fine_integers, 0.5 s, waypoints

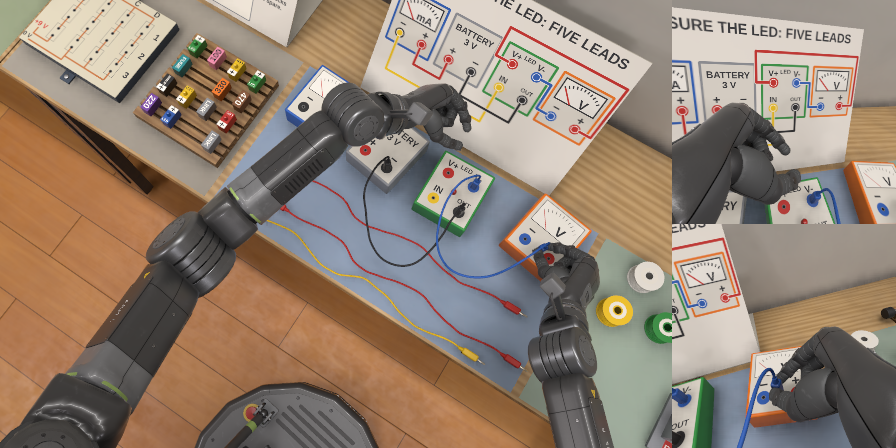R 672 -56 906, 29 63 -72, 91 -40 2, 0, tips 16 36 124, 16 58 126, 7 45 62, -10 44 55, -22 42 51. L 714 173 970, 17 -68 -71, -97 -24 0, 10, tips 15 -29 124, 15 -64 125, 7 -43 74, -10 -40 66, -21 -39 60. Base. Camera 287 53 1873, 19 18 -96, 66 -75 -1
67228,-5550,90584,-21713,-14271,-8878,10,1587,3605,12424,1576,5758,12585,673,4472,6207,-1024,4354,5544,-2196,4204,5053,71449,17251,96993,19991,-15643,8276,953,1549,-2916,12414,1536,-6426,12540,651,-4312,7391,-989,-4037,6603,-2102,-3918,5967,0,0,0

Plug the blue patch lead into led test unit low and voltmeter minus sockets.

67305,-5535,90243,-21708,-14275,-8886,47,1806,5134,11910,1830,4196,12033,669,4469,6214,-1019,4356,5527,-2218,4201,5111,71595,17420,97456,20020,-15572,8373,998,1670,-2841,12361,1544,-6377,12532,646,-4320,7411,-992,-4050,6634,-2070,-3915,5974,10,10,1
